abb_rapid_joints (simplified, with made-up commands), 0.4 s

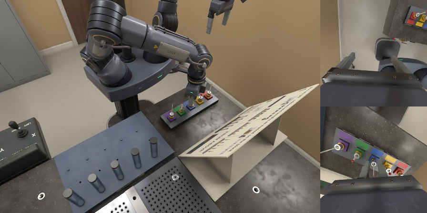R joints -10 47 28 92 -42 64 -148, 457 -7 67, 0 -1 -100, -43 90 0, 23. L joints -13 -10 -11 109 -22 82 5, 311 301 239, 0 0 -100, 0 -100 0, 110. Torso joints 495. Base. Camera 762 -464 664, -48 43 -77, 67 74 0
T_ROB_R: MoveAbsJ [-9.8,46.7,27.6,92.4,-42.0,63.9,-148.3], v10, fine, tool0;
T_ROB_R: g_MoveTo 23.2;
T_ROB_L: MoveAbsJ [-13.0,-10.3,-11.3,109.0,-22.3,82.4,5.1], v10, fine, tool0;
T_ROB_L: g_MoveTo 110.0;
Set_torso [495.4];
Set_base [0.0,0.0,0.0];

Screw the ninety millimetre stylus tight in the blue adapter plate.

T_ROB_R: MoveAbsJ [-10.0,46.8,27.5,92.2,-41.9,64.0,-147.9], v10, fine, tool0;
T_ROB_R: g_MoveTo 0.2;
